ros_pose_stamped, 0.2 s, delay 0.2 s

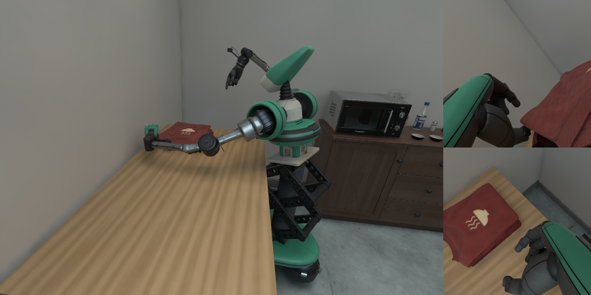R 462 36 1166, -22 64 -73, 76 -36 -54, 27, tips 15 18 124, 15 76 125, 6 43 74, -10 40 66, -21 39 59. L 690 432 877, 61 -52 -60, -47 38 -80, 20, tips 15 -22 124, 15 -71 125, 6 -43 74, -10 -40 66, -22 -39 60. Base. Camera -498 1199 1434, 59 -69 -42, -75 -66 4
right_pose: {position: {x: 0.4618, y: 0.0357, z: 1.1662}, orientation: {x: -0.821, y: -0.439, z: -0.059, w: 0.360}}
right_gripper: {position: 0.0272}
right_thumb: {thumb_x: 0.0148, thumb_y: 0.0177, thumb_z: 0.1241}
right_index: {index_x: 0.0152, index_y: 0.0765, index_z: 0.1254}
right_middle: {middle_x: 0.0064, middle_y: 0.0433, middle_z: 0.0740}
right_ring: {ring_x: -0.0101, ring_y: 0.0402, ring_z: 0.0656}
right_little: {little_x: -0.0213, little_y: 0.0387, little_z: 0.0594}
left_pose: {position: {x: 0.6898, y: 0.4321, z: 0.8767}, orientation: {x: -0.381, y: 0.809, z: -0.408, w: 0.184}}
left_gripper: {position: 0.0198}
left_thumb: {thumb_x: 0.0150, thumb_y: -0.0225, thumb_z: 0.1245}
left_index: {index_x: 0.0152, index_y: -0.0712, index_z: 0.1253}
left_middle: {middle_x: 0.0063, middle_y: -0.0434, middle_z: 0.0739}
left_ring: {ring_x: -0.0099, ring_y: -0.0401, ring_z: 0.0661}
left_little: {little_x: -0.0217, little_y: -0.0389, little_z: 0.0600}
base: {forward: 0.0000, left: 0.0000, turn_left: 0.000}

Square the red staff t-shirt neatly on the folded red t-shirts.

right_pose: {position: {x: 0.4617, y: 0.0357, z: 1.1663}, orientation: {x: -0.821, y: -0.439, z: -0.059, w: 0.360}}
right_thumb: {thumb_x: 0.0149, thumb_y: 0.0176, thumb_z: 0.1241}
right_middle: {middle_x: 0.0063, middle_y: 0.0433, middle_z: 0.0738}
right_ring: {ring_x: -0.0097, ring_y: 0.0401, ring_z: 0.0653}
right_little: {little_x: -0.0209, little_y: 0.0387, little_z: 0.0594}
left_pose: {position: {x: 0.6883, y: 0.4295, z: 0.8746}, orientation: {x: -0.400, y: 0.805, z: -0.373, w: 0.232}}
left_thumb: {thumb_x: 0.0150, thumb_y: -0.0220, thumb_z: 0.1248}
left_index: {index_x: 0.0152, index_y: -0.0715, index_z: 0.1256}
left_middle: {middle_x: 0.0063, middle_y: -0.0435, middle_z: 0.0741}
left_ring: {ring_x: -0.0100, ring_y: -0.0404, ring_z: 0.0658}
left_little: {little_x: -0.0215, little_y: -0.0390, little_z: 0.0600}
base: {forward: 0.0001, left: 0.0000, turn_left: 0.000}
